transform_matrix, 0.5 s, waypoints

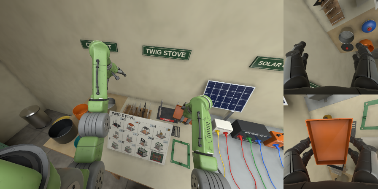R 601 -198 226, 44 0 -90, -87 24 -42, 92, tips 18 -56 147, 18 53 147, -18 53 147, -18 -55 146. L 642 295 428, 45 8 -89, -71 64 -30, 126, tips 18 74 147, 18 -74 147, -18 -74 147, -18 74 147. Base. Camera 119 15 814, 73 13 -68, 18 -98 0
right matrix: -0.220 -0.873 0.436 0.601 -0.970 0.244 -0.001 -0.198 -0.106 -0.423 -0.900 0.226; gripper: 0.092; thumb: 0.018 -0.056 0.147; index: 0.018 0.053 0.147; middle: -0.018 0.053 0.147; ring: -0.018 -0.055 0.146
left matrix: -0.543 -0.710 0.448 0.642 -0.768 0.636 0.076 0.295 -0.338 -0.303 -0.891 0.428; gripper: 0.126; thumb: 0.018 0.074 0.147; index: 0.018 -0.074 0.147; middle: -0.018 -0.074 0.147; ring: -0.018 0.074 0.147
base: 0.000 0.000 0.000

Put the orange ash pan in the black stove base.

right matrix: -0.220 -0.872 0.438 0.600 -0.970 0.244 -0.001 -0.198 -0.106 -0.425 -0.899 0.228; gripper: 0.077; thumb: 0.018 -0.039 0.147; index: 0.018 0.027 0.145; middle: -0.018 0.027 0.145; ring: -0.018 -0.027 0.145
left matrix: -0.543 -0.710 0.449 0.641 -0.769 0.635 0.075 0.295 -0.338 -0.304 -0.891 0.429
base: 0.095 -0.010 -0.001
